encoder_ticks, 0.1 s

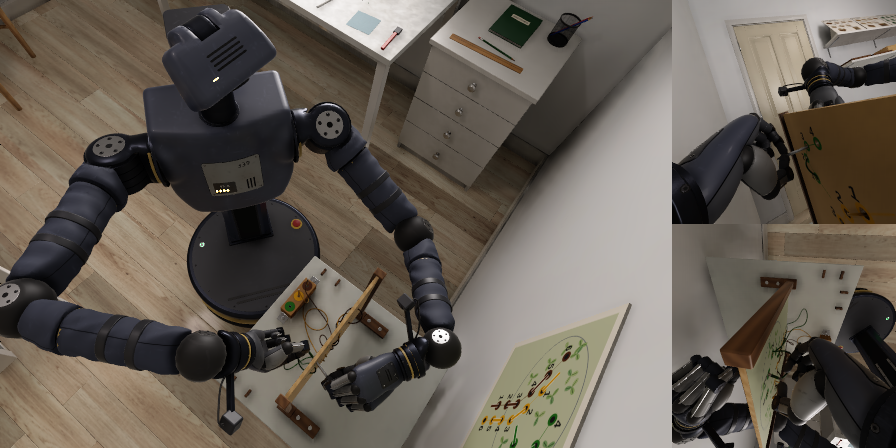R joints 102 29 -89 91 -59 61 -32, 530 67 1003, -2 98 -22, -1 -22 -98, 8, tips 18 31 106, 18 64 108, 6 43 74, -10 41 65, -21 39 58. L joints 60 31 -34 74 124 -69 -41, 596 82 998, -13 -76 -63, -33 63 -70, 0, tips 18 -37 106, 19 -51 108, 6 -44 67, -10 -42 60, -21 -41 55. Torso joints 549. Base. Camera 645 14 1791, -40 20 -89, 28 96 9
3205,2375,1035,3086,1377,2745,1687,8,18,31,106,18,64,108,6,43,74,-10,41,65,-21,39,58,2734,2400,1660,2887,3462,1264,1584,0,18,-37,106,19,-51,108,6,-44,67,-10,-42,60,-21,-41,55,549,0,0,2048

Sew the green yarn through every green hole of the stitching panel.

3204,2389,1039,3090,1381,2752,1680,7,18,31,106,19,63,108,6,43,74,-10,40,66,-21,40,58,2750,2403,1661,2851,3445,1275,1555,0,18,-39,105,20,-48,106,6,-44,68,-10,-42,60,-21,-41,55,549,0,0,2048
